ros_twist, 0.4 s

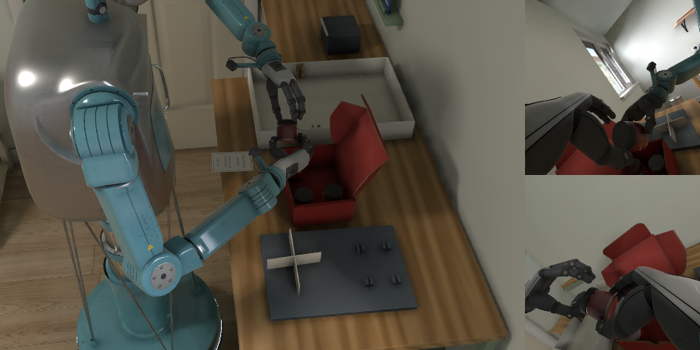R 426 20 985, -3 98 -17, 100 2 -7, 47, tips 14 17 124, 21 79 125, 4 79 125. L 432 65 1024, 12 -60 -79, -40 70 -59, 63, tips 15 -7 125, 21 -86 125, 4 -86 125. Base. Camera 206 -1073 2049, 10 68 -73, 99 -13 1

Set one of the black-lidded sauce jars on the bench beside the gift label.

right_twist: {linear: {x: 0.000, y: 0.000, z: 0.000}, angular: {x: 0.00, y: 0.00, z: 0.00}}
right_gripper: {position: 0.032}
right_thumb: {thumb_x: 0.000, thumb_y: 0.000, thumb_z: 0.000}
right_index: {index_x: 0.000, index_y: 0.000, index_z: 0.000}
right_middle: {middle_x: 0.000, middle_y: 0.000, middle_z: 0.000}
left_twist: {linear: {x: -0.003, y: -0.023, z: -0.024}, angular: {x: 0.00, y: 0.00, z: 0.00}}
left_gripper: {position: 0.064}
left_thumb: {thumb_x: 0.000, thumb_y: 0.000, thumb_z: 0.000}
left_index: {index_x: 0.000, index_y: 0.000, index_z: 0.000}
left_middle: {middle_x: 0.000, middle_y: 0.000, middle_z: 0.000}
cmd_vel: {linear: {x: 0.000, y: 0.000}, angular: {z: 0.000}}
